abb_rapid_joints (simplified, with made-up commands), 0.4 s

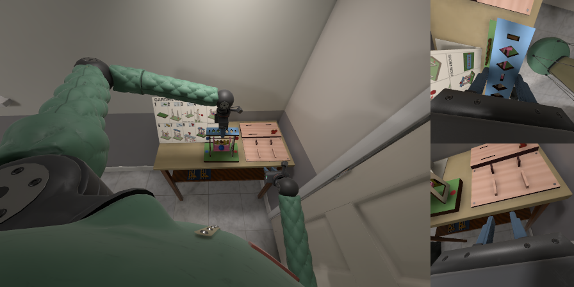R joints -10 13 -18 121 11 -57 -3, 616 -99 62, 70 32 -64, 42 -91 0, 33. L joints 82 52 -101 117 77 -77 1, 654 214 218, 0 0 -100, -92 -39 0, 55. Torso joints 870. Base. Head 23 52. Camera 130 33 816, 56 24 -79, 39 -92 0
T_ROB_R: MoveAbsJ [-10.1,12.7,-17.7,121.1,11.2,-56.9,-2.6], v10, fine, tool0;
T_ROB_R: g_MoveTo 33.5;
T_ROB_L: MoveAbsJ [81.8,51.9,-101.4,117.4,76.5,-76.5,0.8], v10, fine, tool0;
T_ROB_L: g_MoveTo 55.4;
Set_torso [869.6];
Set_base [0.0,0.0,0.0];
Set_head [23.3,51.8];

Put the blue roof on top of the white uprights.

T_ROB_L: MoveAbsJ [81.2,51.7,-101.6,117.0,75.9,-76.0,0.7], v20, fine, tool0;
T_ROB_L: g_MoveTo 45.5;
Set_head [23.1,51.7];
